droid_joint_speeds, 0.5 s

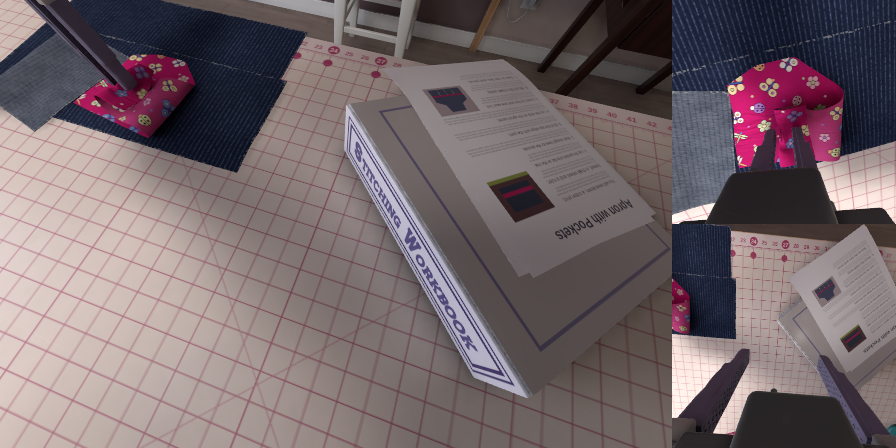R joints 89 -8 -79 65 -95 99 -107, 344 59 1128, 0 0 -100, 0 -100 0, 80. L joints 33 42 -19 55 51 -87 -19, 348 387 916, -2 -11 -99, -14 -98 11, 18. Torso joints 701. Camera 153 18 1160, 34 12 -93, 32 -95 0

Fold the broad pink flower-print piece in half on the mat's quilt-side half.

[0.00, 0.00, 0.00, 0.00, 0.00, 0.00, 0.00, 0.00, 0.06, 0.12, -0.02, 0.26, 0.04, -0.26, -0.05, 0.68, 0.000]
